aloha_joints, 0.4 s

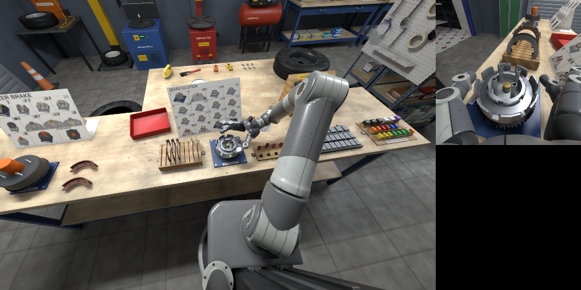R joints 27 50 12 98 6 109 -96, 494 70 98, -37 88 -30, 92 38 -1, 131, tips 0 -78 176, 30 120 161, 0 76 178, -30 124 157. Torso joints 746. Camera 12 154 745, 58 -2 -82, -4 -100 0
[0.469, 0.877, 0.202, 1.715, 0.101, 1.900, -1.667, 0.86, 0.000, -0.078, 0.176, 0.030, 0.120, 0.161, 0.000, 0.076, 0.178, -0.030, 0.124, 0.157, 0.746]

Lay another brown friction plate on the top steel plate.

[0.414, 0.714, 0.170, 1.789, 0.135, 1.882, -1.595, 0.97, 0.000, -0.087, 0.176, 0.030, 0.125, 0.156, 0.000, 0.086, 0.178, -0.030, 0.125, 0.157, 0.746]
